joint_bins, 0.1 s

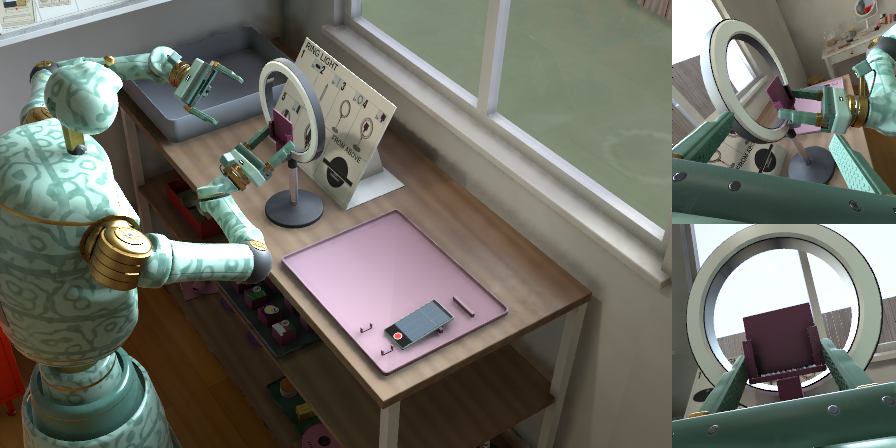R joints 73 2 -92 88 -25 -101 -51, 595 76 1041, 89 8 45, 9 -100 0, 80. L joints 67 76 -53 109 -38 45 -122, 529 233 1084, 40 -91 -13, -74 -23 -63, 110. Torso joints 251. Base. Camera -226 -1600 2328, 39 66 -64, 86 -51 0

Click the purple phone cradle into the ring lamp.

129 128 129 129 129 128 127 162 128 128 128 128 128 128 128 255 128 128 128 128
